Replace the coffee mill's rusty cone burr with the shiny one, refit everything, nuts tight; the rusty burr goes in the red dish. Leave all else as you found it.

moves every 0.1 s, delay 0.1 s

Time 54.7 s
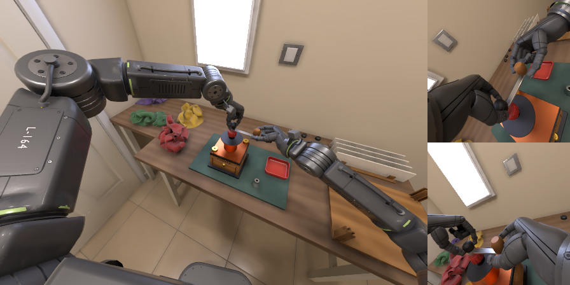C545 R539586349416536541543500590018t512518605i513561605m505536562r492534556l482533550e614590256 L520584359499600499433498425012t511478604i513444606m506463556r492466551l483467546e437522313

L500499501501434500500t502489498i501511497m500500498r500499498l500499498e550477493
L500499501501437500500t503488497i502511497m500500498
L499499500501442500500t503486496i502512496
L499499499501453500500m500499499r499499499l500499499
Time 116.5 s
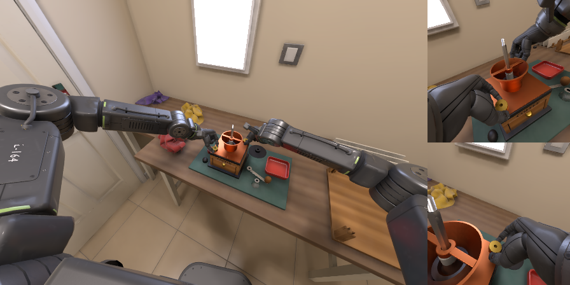C545 R537610365459590515535500594010t512524604i513556605m505537559r492534553l482533548e602568283 L502610354538590479454499411011t512478604i513445605m506463560r491466553l482467548e412541309

R500500502499454500500m500500497r500500498l500500498 L499500496501455500500t501491497i502510497r500500498
R500500503500447500500r500500498l500500498 L499499497501447499500t501491497i502513496m500500497r500500498l500500498
R499499504501445501500t501513496i501486497m500500498r500500498 L499499497502444499500t502489497i502515495r500500498l500500498e527513515
R498499504501445501500m500500498r500500498l500501498 L500499496501445499500t502488497m500500497r500500498e544499520
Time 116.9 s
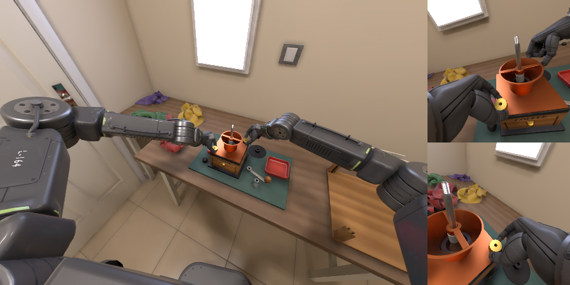C545 R537610365459591491483502599010t513524604i513557605m505537556r492534550l482533546e601567285 L501610353543590500503499400010t512477604i514444605m506463556r492466551l482467546e415548311

R497499503501448502500 L500499495501449500500i501514496r500500498l500499498e554486520
R496499500501457502500t500514496i502488497m500500498r500501498 L501499496501459500500m500500498r500499498e551480516
R496499498500469502500 L500499496501471501500t502487496m500499498e544475509
R497499497500482501500 L499499497500483501500e529480504
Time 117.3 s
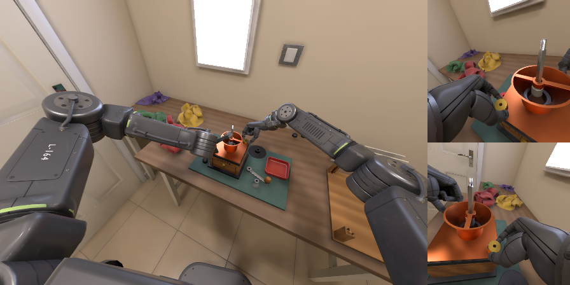C545 R537611366468590471432500574010t513523604i513555605m505537554r492534548l482534544e588569292 L502611353537590524556499417010t512477604i513445605m506463554r492466549l482466544e430543317

Rm500501499r499501499l500501499
Lr500499499l500499499
L499499498
hold
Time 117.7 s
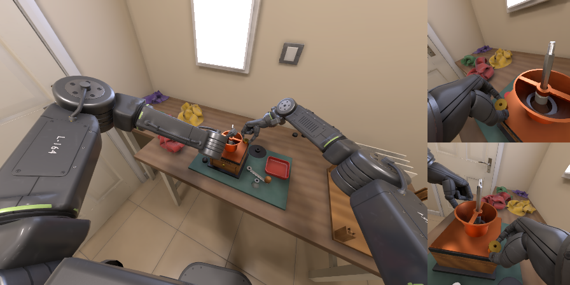C545 R537610366471590468425499566010t512524604i512556605m505538553r491535547l482535543e585569293 L501610353533590528565500424011t513477604i513444605m506462552r492465548l482465543e434539317

Rr500501500 Lt501488497i502513496
R498500497500505499500t501507499i501494499 L499499498500505500500t501494499i501506499
R499500497500512499500t500499500i500501500r500499500 L499499499500512500500t500501500i499500500
R500500496500525499500r500499500 L498499500500524500500i500499500
R501500496499539499500t501499500i500502500 L498499501500538500500t500502500i500499500e464498489
